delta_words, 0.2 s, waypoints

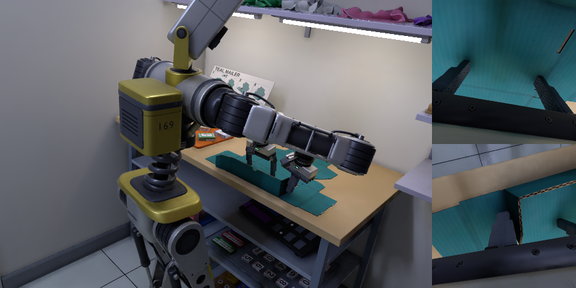R 311 630 1091, -15 98 15, -70 -21 69, 0. L 228 644 1259, 13 98 13, -69 0 72, 109. Base. Camera 660, 3 40 92, 100 -8 0

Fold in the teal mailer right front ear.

R left 50 down 6 away 24 tipaway 6 tipleft 6 open 1 L left 4 down 15 cw 1 tipleft 1 open 1 B500500500
